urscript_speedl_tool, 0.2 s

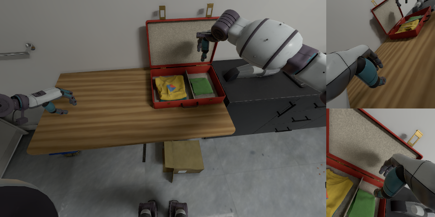R 223 484 709, 0 100 8, -2 -8 100, 61, tips 22 17 153, 30 99 155, 6 99 154. L -479 575 396, 10 98 17, -47 20 -86, 35, tips 21 -30 153, 30 -85 155, 6 -86 154. Base. Head 0 56. Camera 728, 0 83 56, 100 0 0

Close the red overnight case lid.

speedl(in_tool([0.042, 0.025, -0.102, -0.19, 0.00, -0.06]), a=5) # right
rq_move(123) # right
set_thumb([0.000, 0.000, 0.000]) # right
set_index([0.000, 0.000, 0.000]) # right
set_middle([0.000, 0.000, 0.000]) # right
speedl(in_tool([0.000, 0.000, 0.000, 0.00, 0.00, 0.00]), a=5) # left
rq_move(180) # left
set_thumb([0.000, 0.000, 0.000]) # left
set_index([0.000, 0.000, 0.000]) # left
set_middle([0.000, 0.000, 0.000]) # left
set_base([0.000, 0.000, 0.00])
set_head([0.00, 0.00])
